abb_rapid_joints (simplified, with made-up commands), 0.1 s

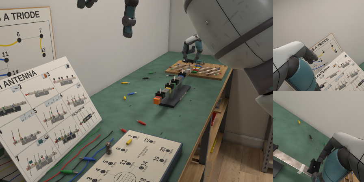R joints 102 74 -100 121 44 -54 64, 643 -343 146, 4 0 -100, 100 0 4, 16, tips 21 33 153, 23 83 154, 9 56 78. L joints 34 58 28 114 69 -78 1, 625 548 452, 42 -7 -91, -89 16 -42, 119, tips 21 14 152, 30 -130 154, 6 -130 154. Torso joints 509. Base. Camera 286 1056 498, 42 -83 -37, -89 -45 0
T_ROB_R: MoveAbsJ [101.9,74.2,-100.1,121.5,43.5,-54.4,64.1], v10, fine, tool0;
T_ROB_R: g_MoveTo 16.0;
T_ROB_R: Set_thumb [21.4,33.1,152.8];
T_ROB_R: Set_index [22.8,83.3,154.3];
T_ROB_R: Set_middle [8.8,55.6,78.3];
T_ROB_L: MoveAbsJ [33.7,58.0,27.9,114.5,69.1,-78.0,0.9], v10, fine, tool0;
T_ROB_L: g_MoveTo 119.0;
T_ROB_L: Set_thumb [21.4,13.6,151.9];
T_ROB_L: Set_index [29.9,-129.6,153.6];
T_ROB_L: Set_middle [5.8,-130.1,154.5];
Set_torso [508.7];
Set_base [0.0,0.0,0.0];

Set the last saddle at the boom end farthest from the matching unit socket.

T_ROB_R: MoveAbsJ [101.4,74.1,-100.0,121.4,42.9,-54.0,65.2], v20, fine, tool0;
T_ROB_R: g_MoveTo 0.5;
T_ROB_R: Set_thumb [23.6,53.9,147.0];
T_ROB_R: Set_index [25.9,62.6,148.4];
T_ROB_R: Set_middle [8.8,55.6,78.2];
T_ROB_L: Set_thumb [21.4,13.5,151.9];
